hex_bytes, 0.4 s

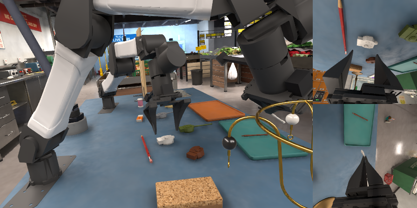R 226 137 397, 51 81 30, 75 -58 30, 3. L 10 224 541, 10 92 -39, 97 1 26, 63. Camera 274, -2 26 97, 100 8 0

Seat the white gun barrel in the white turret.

8097FC7FF80780A80EFFF8068028437FF7F4802297
